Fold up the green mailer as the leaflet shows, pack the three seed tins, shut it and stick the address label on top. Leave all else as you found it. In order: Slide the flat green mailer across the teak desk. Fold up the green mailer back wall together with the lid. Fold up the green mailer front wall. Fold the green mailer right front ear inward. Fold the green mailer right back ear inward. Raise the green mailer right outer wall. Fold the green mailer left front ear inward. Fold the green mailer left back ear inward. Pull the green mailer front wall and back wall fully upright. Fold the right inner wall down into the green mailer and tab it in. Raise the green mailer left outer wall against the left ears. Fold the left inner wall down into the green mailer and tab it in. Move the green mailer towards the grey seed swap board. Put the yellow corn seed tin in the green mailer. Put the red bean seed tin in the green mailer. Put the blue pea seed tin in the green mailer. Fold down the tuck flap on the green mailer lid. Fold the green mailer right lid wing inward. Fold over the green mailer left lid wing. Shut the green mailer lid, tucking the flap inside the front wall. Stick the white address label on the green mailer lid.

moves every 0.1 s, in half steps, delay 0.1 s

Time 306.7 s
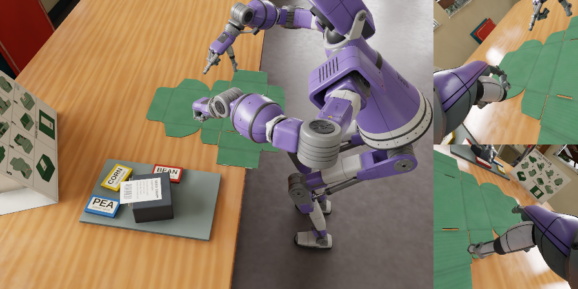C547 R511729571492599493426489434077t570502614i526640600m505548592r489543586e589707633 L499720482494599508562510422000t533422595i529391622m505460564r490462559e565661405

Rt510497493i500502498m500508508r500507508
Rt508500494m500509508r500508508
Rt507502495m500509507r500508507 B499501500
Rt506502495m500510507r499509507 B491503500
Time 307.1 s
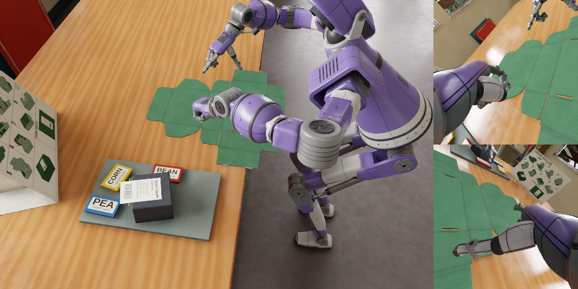C547 R511729571492599493426489434089t581496605i527643597m505557601r489551596e589707633 L499720482494599508562510422000t533422595i529391622m505460564r490462559e565661405

Rt505502496m500511506r499510506 B477508501
Rt504501497m500511506r499510506 B463514502
Rt503501498m500512505r500511505 B455517503
Rt503501498m500512504r500512504 B453518503
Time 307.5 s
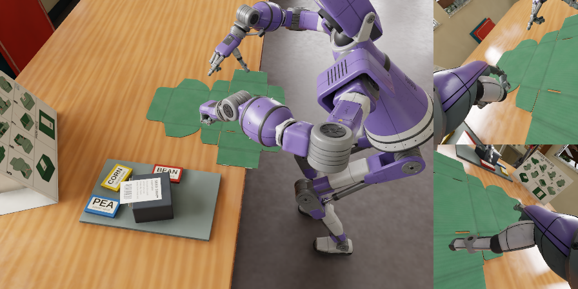C547 R519729566492599493426489433094t588498600i527643597m505570610r488564604e597707628 L507720477494600508562510422000t533422595i529391622m505460564r490462559e573661400

Rt504502496m500513503r500512504 B460515502
Rt506502495m500513502r499513503 B474510501
Rt508503492m500514502r499513502 B489504501
Rt509503491m499514501r499513501
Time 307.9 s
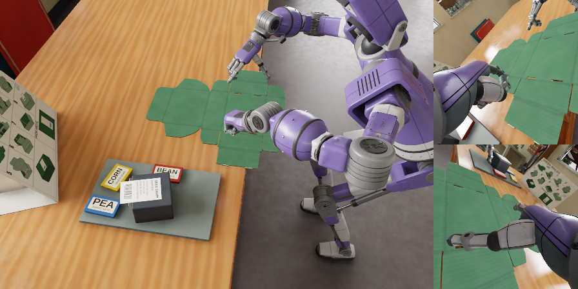C547 R536728556492599493427489433096t594500596i527643597m505587615r487579610e612707618 L524720467493599508563511423000t533422595i529391622m505460564r490462559e590661390

Rt509504490m499514500r499514500
Rt508504490m500514499r499514499
Rt508506489m500515498r499514498
Rt507506488m500512498r499512498
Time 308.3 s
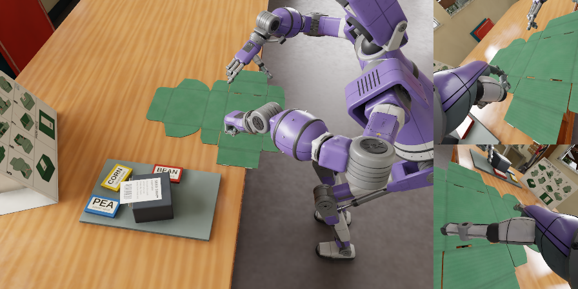C547 R535729556492599493427489433096t607506582i527643597m505608616r486600611e612707618 L524720467494599508563510423000t533422595i529391622m505460564r490462559e590661390

Rt507506488m500509499r499509499
Rt506505487m500506500r499506500
Rt506505487m500505500r500505500
Rt505506488m500505500r500505500
